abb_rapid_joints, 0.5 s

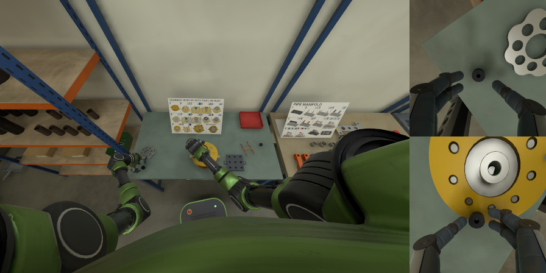R joints -30 5 79 -16 -46 -154, 499 -4 909, 0 0 -100, -98 -20 0, 35, tips 0 -27 145, 12 26 146, -12 25 146. L joints 30 7 70 39 -70 94, 480 380 871, -3 3 -100, 71 -70 -5, 48, tips 0 33 145, 12 -32 146, -12 -32 146. Torso joints 839. Base. Head -11 60. Camera 99 -11 1828, 49 -9 -87, -19 -98 0
T_ROB_R: MoveAbsJ [-30.0,4.5,79.0,-16.2,-46.2,-154.2], vmax, fine, tool0;
T_ROB_R: g_MoveTo 35.3;
T_ROB_R: Set_thumb [0.0,-26.9,145.1];
T_ROB_R: Set_index [11.5,25.5,146.5];
T_ROB_R: Set_middle [-11.5,25.4,146.2];
T_ROB_L: MoveAbsJ [29.6,7.2,69.6,38.5,-70.1,94.2], vmax, fine, tool0;
T_ROB_L: g_MoveTo 47.9;
T_ROB_L: Set_thumb [0.0,33.4,145.3];
T_ROB_L: Set_index [11.5,-31.8,146.3];
T_ROB_L: Set_middle [-11.5,-31.5,146.2];
Set_torso [838.8];
Set_base [0.0,0.0,0.0];
Set_head [-10.7,60.1];

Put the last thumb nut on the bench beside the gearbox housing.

T_ROB_R: MoveAbsJ [-35.9,14.9,66.0,-40.2,-82.6,-84.8], vmax, fine, tool0;
T_ROB_R: Set_thumb [0.0,-25.8,144.9];
T_ROB_R: Set_index [11.5,26.1,146.5];
T_ROB_R: Set_middle [-11.5,25.8,146.2];
T_ROB_L: g_MoveTo 48.3;
T_ROB_L: Set_thumb [0.0,33.6,145.4];
T_ROB_L: Set_index [11.5,-31.9,146.2];
T_ROB_L: Set_middle [-11.5,-31.6,146.2];
Set_base [0.1,0.0,0.0];
